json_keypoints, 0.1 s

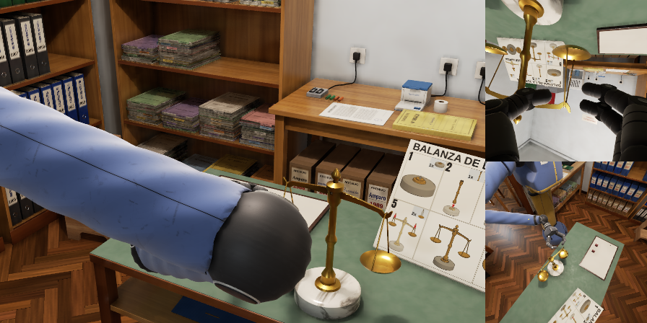R 709 -448 1081, 93 -23 -29, 22 97 -7, 45, tips 0 -34 161, 15 34 165, -15 34 165. Base. Camera -166 -1076 1670, 71 57 -41, 63 -78 0
{"arm": {"points": [597.4, -420.2, 1116.1, 701.8, -479.3, 1083.3, 715.8, -415.9, 1078.4], "thumb": [0.0, -34.1, 161.3], "index": [15.2, 33.6, 164.9], "middle": [-15.2, 33.5, 164.7]}, "base": [0.0, 0.0, 0.000]}

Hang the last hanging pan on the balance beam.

{"arm": {"points": [561.9, -411.4, 1141.9, 664.1, -479.8, 1110.1, 682.4, -398.6, 1103.8], "thumb": [0.0, -45.0, 174.6], "index": [15.2, 41.8, 174.6], "middle": [-15.2, 41.7, 174.4]}}
